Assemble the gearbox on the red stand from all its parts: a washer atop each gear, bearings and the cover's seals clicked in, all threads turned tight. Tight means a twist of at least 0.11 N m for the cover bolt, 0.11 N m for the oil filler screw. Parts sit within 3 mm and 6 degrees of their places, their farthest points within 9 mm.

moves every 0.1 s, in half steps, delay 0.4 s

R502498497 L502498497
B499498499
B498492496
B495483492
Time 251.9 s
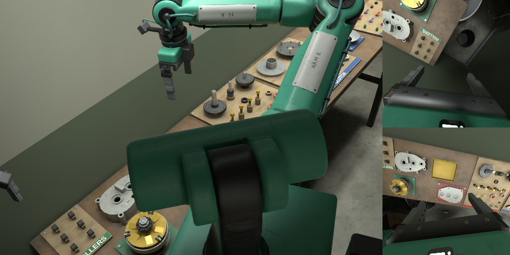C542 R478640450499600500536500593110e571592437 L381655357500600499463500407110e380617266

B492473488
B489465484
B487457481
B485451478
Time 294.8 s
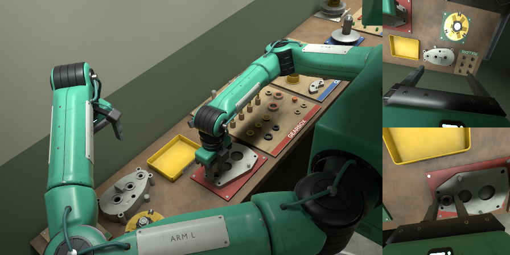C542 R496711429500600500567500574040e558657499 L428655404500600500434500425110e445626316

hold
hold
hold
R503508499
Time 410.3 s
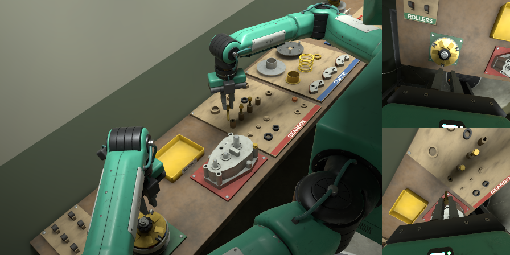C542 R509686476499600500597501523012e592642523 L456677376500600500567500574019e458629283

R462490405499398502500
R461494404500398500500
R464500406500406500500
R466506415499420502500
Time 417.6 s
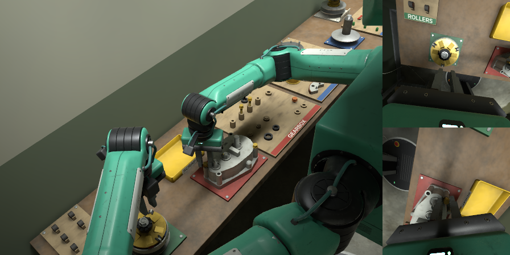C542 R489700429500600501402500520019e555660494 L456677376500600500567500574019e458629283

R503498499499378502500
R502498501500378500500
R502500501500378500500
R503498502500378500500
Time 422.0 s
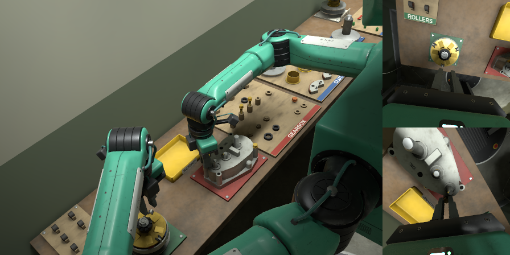C542 R489699429500600500524500403012e554648497 L456677376500600500567500574019e458629283

R502498501500622500500
R502498501502622501500
R502498501500622500500
R502498501500604500500e501526491
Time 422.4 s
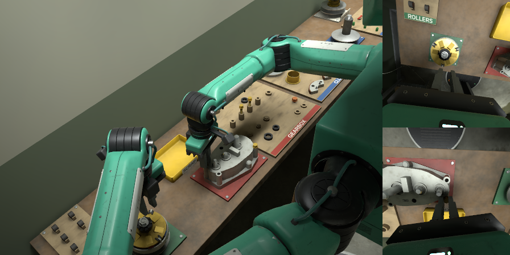C542 R489699429500600500441500419012e554652496 L456677375500600500567500574019e458629283

R502498501500560500500
hold
hold
R502498501500500500510
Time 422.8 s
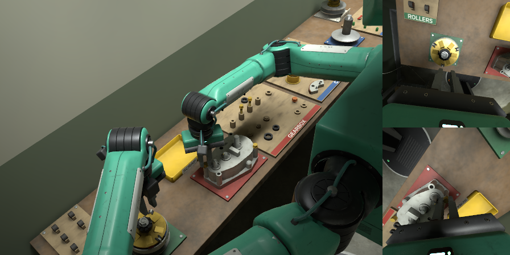C542 R489699429500600500400500493012e555656495 L456677375500600500567500574019e458629283

R502498501500500500507
hold
hold
R504498498502496501500
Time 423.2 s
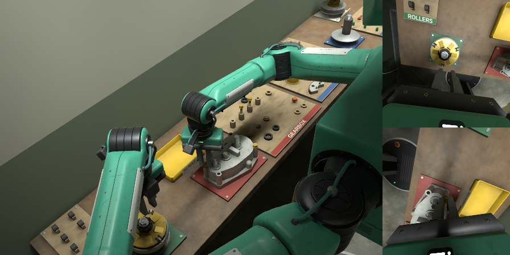C542 R489699429500600500402500520012e555659495 L456677375500600500567500574019e458629283

R504498498502460501500
R503498499500414500500
R503498502500384500500
R503498502500378500500
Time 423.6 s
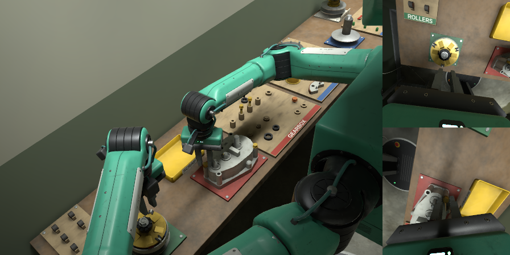C542 R489699430500600500402500520019e555659495 L456677376500600500567500574019e458629283

R503498499500378500500
R503498499500378500500
R503498499500378500500
R503498502500378500500
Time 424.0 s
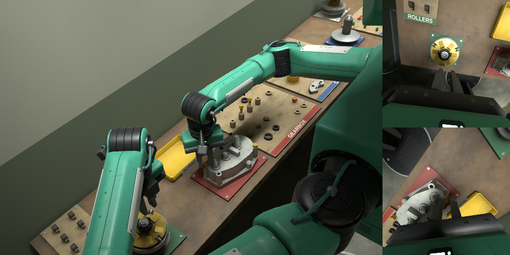C542 R489699430500600501405500470019e555655496 L456677376500600500567500574019e458629283

R503498499500378500500
R503500499500378500500
R503498499500380500500
R502498501498380499500
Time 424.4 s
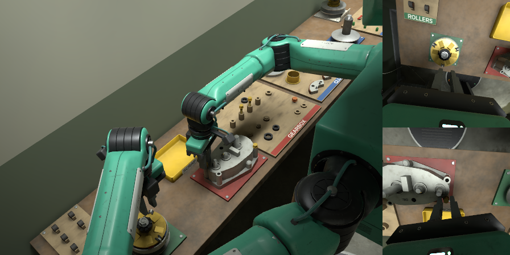C542 R489699429500600501462501407019e554650497 L456677376500600500567500574019e458629283

R504498501498378499500
R503498502500376500500
R503496499499378502500
R503498499500380500500
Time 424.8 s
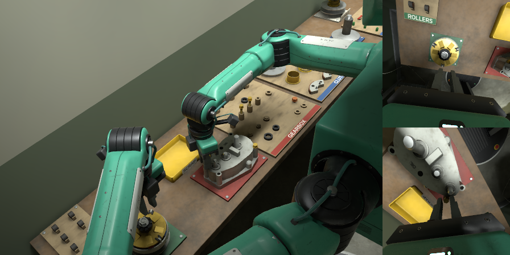C542 R489699429499600501546501411019e554646497 L456677376500600500567500574019e458629283

R503498499500378500500
R503498499500378500500
R502498501500378500500
R503498502500378500500
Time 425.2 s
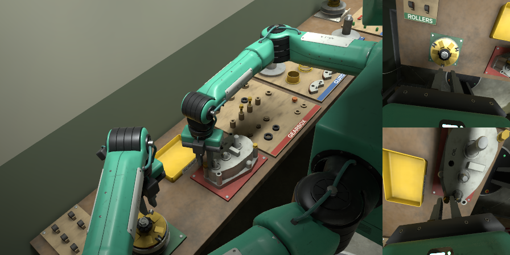C542 R489699430499600500598501478019e554643498 L456677376500600500567500574019e458629283

R503498499500378500500
R503498499500378500500
R503498499500378500500
R502498501500382500481
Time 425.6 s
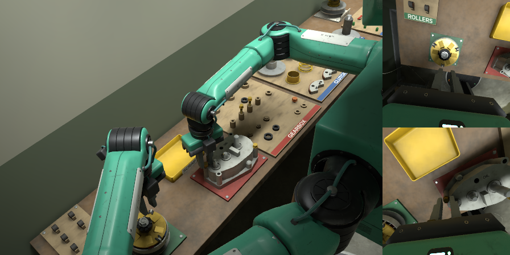C542 R489699429499600501579500561019e553641498 L456677376500600500567500574019e458629283

R502498501500418500500
R503498502500462500500
hold
R504498501500504500500
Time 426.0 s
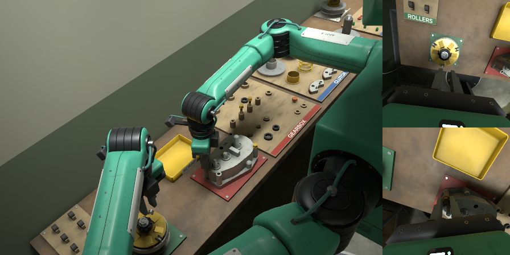C542 R489699429499600500494500600019e553638498 L456677376500600500567500574019e458629283

R504498501500540500500
R504500501500586500500
R504500501500614500500
R503500502500622500500
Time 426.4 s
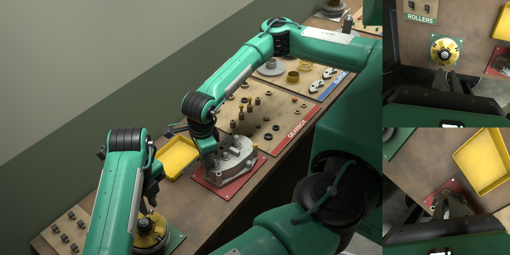C542 R489699429500600500467500594012e553638498 L456677375500600500567500574019e458629283

R503500502500622500500
R502500501500622500500e499518497
R503500499500622500500
R503500499500622500500
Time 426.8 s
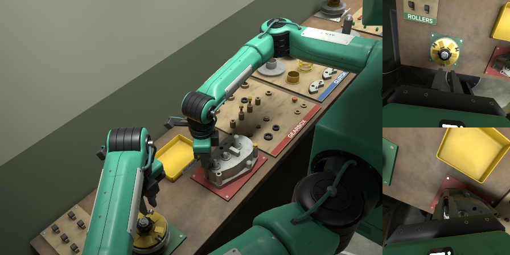C542 R489699429499600500517500599012e553639498 L456677376500600500567500574019e458629283

R503500499500622500500
R503500502500624500500
R503500502500622500500
R503500502500622500500
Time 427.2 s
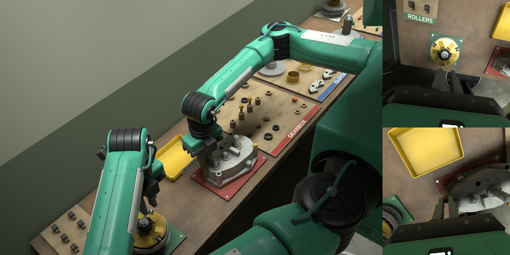C542 R489699429499600500586500551012e553642498 L456677376500600500567500574019e458629283

R503498499500622500500
R503498499500622500500
R503498499500622500500e501522496
R503498499500622500500
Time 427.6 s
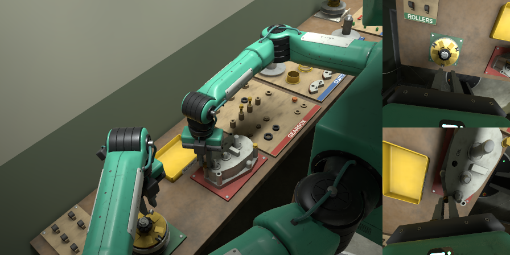C542 R489699429499600500594501466012e554644498 L456677375500600500567500574019e458629283

R503498499500622500500
R503498499500622500500
R503498499500622500500
R503498499500622500500
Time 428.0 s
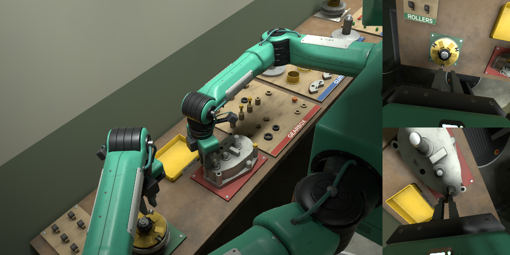C542 R489699429499600500534500406012e554647497 L456677376500600500567500574019e458629283

R503498499500622500500
R503498499500622500500
R503498499500622500500
R503498499500618500500e502532489
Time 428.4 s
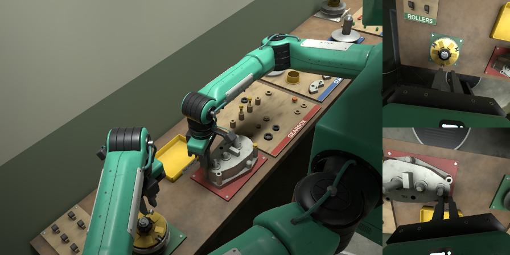C542 R489699429500600500450500413012e554651497 L456677376500600500567500574019e458629283

R503498499500582500500
R503498499500536500500
R503498499500508500500
hold
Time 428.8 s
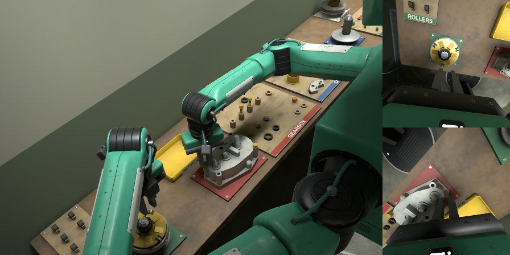C542 R489699430500600500402500482012e555655496 L456677376500600500567500574019e458629283

R503498499500500500510
R503498499500500500507
R502498501500496500500
R502498501500460500500
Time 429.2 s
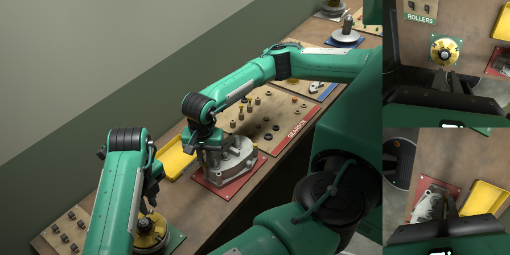C542 R489700430500600500402500519012e555659495 L456677376500600500567500574019e458629283

R502498501500414500500
R504498501500386500500
R504498501500380500500
R503498499499378502500
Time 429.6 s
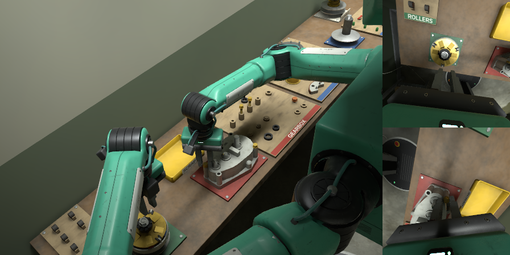C542 R489699429500600500402500519019e555659494 L456677375500600500567500574019e458629283

R502498501500378500500
R502498501500378500500
R504500501500378500500
R504498501500378500500
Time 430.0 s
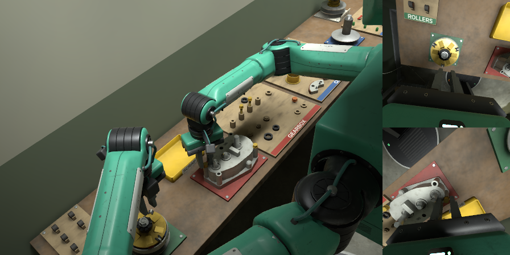C542 R489699429500600501414500450019e554654496 L456677376500600500567500574019e458629283

R504498501500378500500
R503498499500378500500
R503498499500378500500
R503498499498378499500
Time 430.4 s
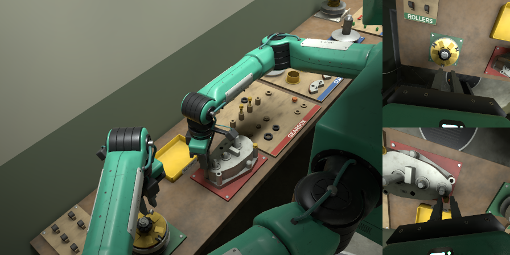C542 R489700430500600501483500401019e554649497 L456677376500600500567500574019e458629283

R502498501498378499500
R502498501499378502500
R503498499499378502500
R503498499500378500500
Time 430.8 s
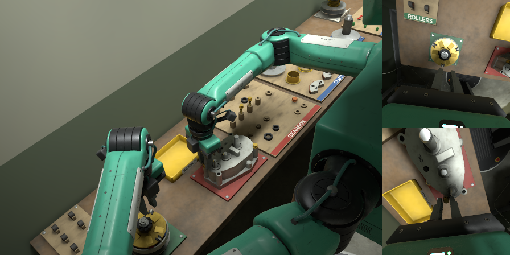C542 R489700429500600501564501423019e554646497 L456677376500600500567500574019e458629283

R503498499500378500500
R502498501500378500500
R503498502500380500500
R504498501500378500500
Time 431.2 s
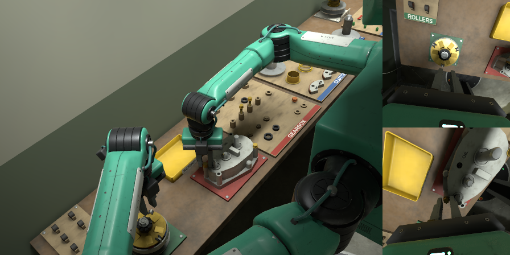C542 R489700430499600500600501500019e554643498 L456677376500600500567500574019e458629283

R503498499500378500500
R503498499500378500500
R503498499500382500481
R502498501500418500500
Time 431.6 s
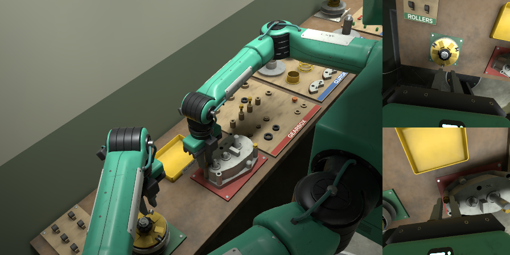C542 R489700430499600500564500577019e553640498 L456677376500600500567500574019e458629283

R502498501500464500500
R502498501500492500500
R502498501500502500500
R502498501500540500500
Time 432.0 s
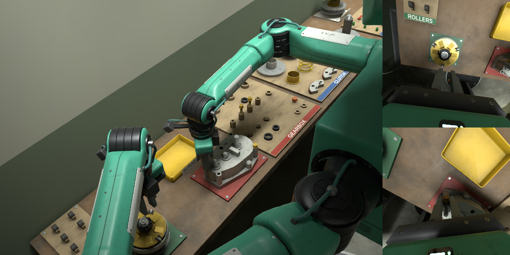C542 R489700429500600500483500599017e553638498 L456677376500600500567500574019e458629283

R502498501500586500500
R502498501500614500500
R502498501502622501500
R502498501502624501500
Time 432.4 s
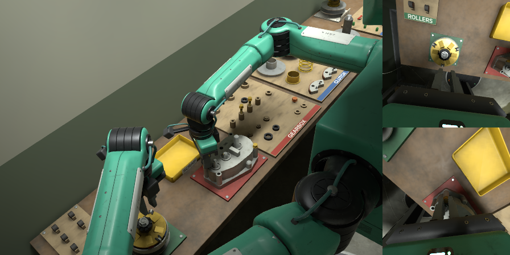C542 R489700429500600500468500595012e553638498 L456677376500600500567500574019e458629283

R502498501500622500500e499518497
R502498501500622500500
R502498501500622500500
R503498502502622501500
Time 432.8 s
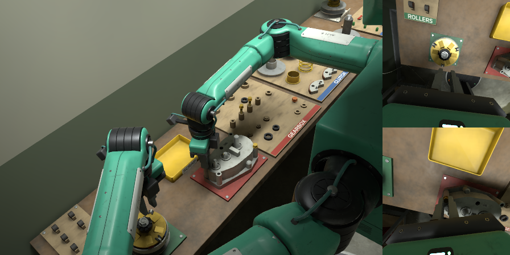C542 R489700429500600500538500593012e553639498 L456677375500600500567500574019e458629283

R503498502502622501500
R503498502500622500500
R503498502500622500500
R503498502500622500500
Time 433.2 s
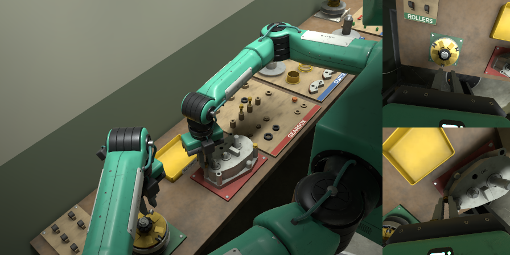C542 R489700429500600500595500530012e553642498 L456677376500600500567500574019e458629283

R503498502500622500500
R503498502500622500500
R504498501500622500500e501522496
R504498501500620500500
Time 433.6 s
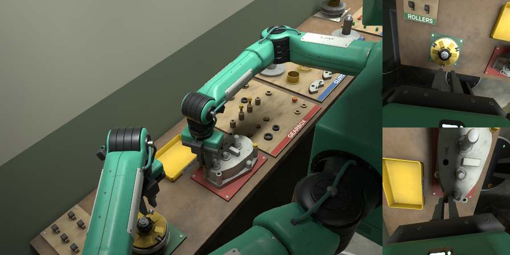C542 R489700429499600500584500446012e554645498 L456677375500600500567500574019e458629283

R504498501500620500500
R504498501500622500500
R504498501500622500500
R503498499500622500500
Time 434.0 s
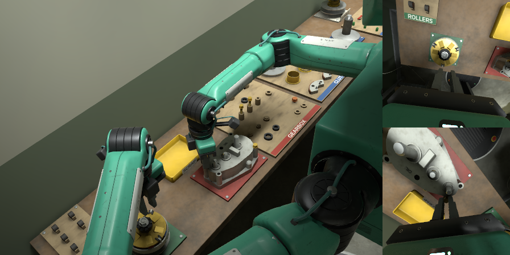C542 R489700429499600500513500401012e554648497 L456677375500600500567500574019e458629283

R503498499500622500500
R503498499500622500500
R503498499500618500500
R503498499500582500500
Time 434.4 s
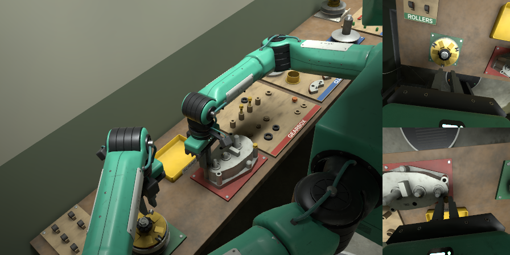C542 R489700430499600500433500426012e555652497 L456677376500600500567500574019e458629283

R503498499500538500500
hold
hold
R503498499500498500510
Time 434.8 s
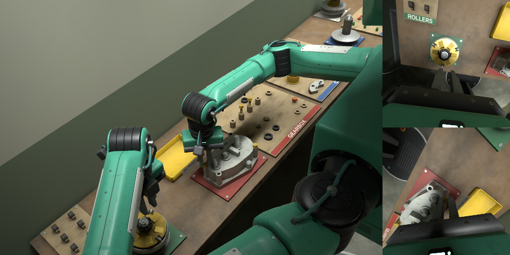C542 R489700430499600501400499503012e555657495 L456677376500600500567500574019e458629283

R503498499500498500507
R503498499500496500500
R503498499500462500500
R502498501500416500500
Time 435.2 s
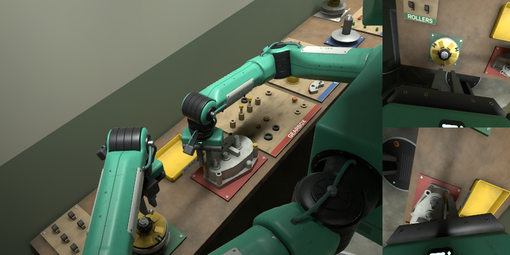C542 R489700430500600501402499520012e555657495 L456677376500600500567500574019e458629283

R502498501500386500500
R503498499500378500500
R504498501500378500500
R504498501500378500500
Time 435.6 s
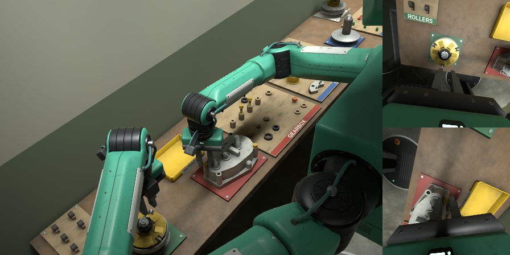C542 R489700429500600501400500510019e555657495 L456677375500600500567500574019e458629283

R503500502500378500500
R502498501500378500500
R503498499498380499500
R503498499500378500500
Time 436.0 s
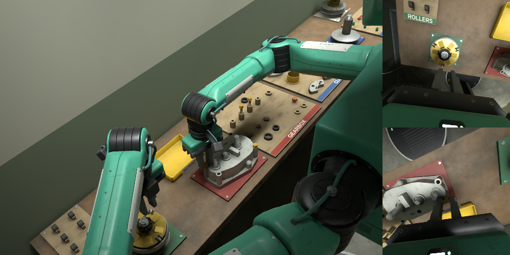C542 R489700429500600501426500432019e554652496 L456677376500600500567500574019e458629283

R503498499500378500500
R503498499500378500500
R503498499498378499500
R502498501499378502500
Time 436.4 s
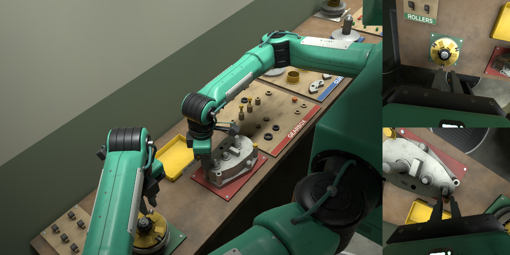C542 R489700430500600500505500400019e554648497 L456677376500600500567500574019e458629283

R503498502500378500500
R504498501500380500500
R503498499500378500500
R503498499500378500500
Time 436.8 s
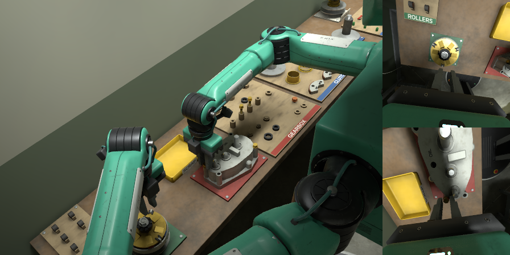C542 R489700429500600501579500439019e553644497 L456677376500600500567500574019e458629283

R502498501500378500500
R503498499500378500500
R503498499500378500500
R503498499500378500500
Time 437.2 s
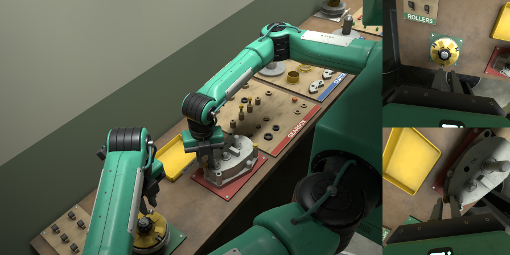C542 R489700429499600500598500521019e553642498 L456677376500600500567500574019e458629283

R502498501500378500500
R503498502500382500481
R504498501500418500500
R503498499500464500500
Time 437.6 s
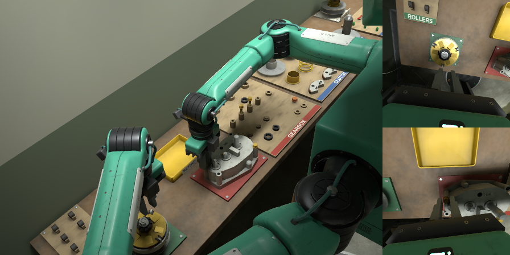C542 R489700429499600501546500589019e553639498 L456677376500600500567500574019e458629283

R502498501500492500500
R502498501500502500500
R502498501500538500500
R502498501500584500500
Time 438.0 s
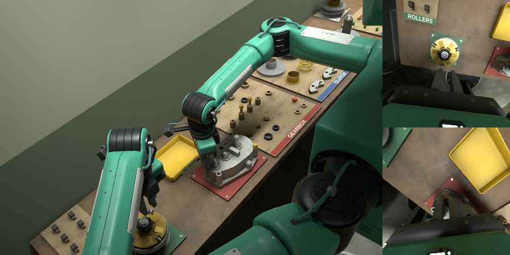C542 R489700429499600500471500596012e553638498 L456677375500600500567500574019e458629283

R502498501500610500500
R502498501500618500500e499518497
R502498501500618500500
R502498501500618500500
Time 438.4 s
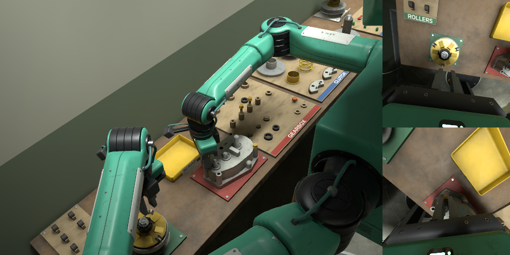C542 R489700429499600500477500597012e553638498 L456677375500600500567500574019e458629283

R502498501500618500500
R502498501500618500500
R503498502500618500500
R503498502500618500500
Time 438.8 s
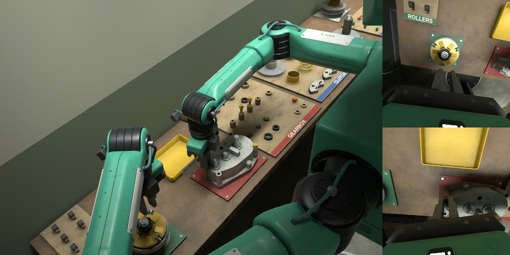C542 R489700429499600500554500584012e553641498 L456677376500600500567500574019e458629283

R503498502500618500500
R503498502500618500500
R503498502500618500500
R503498502500618500500
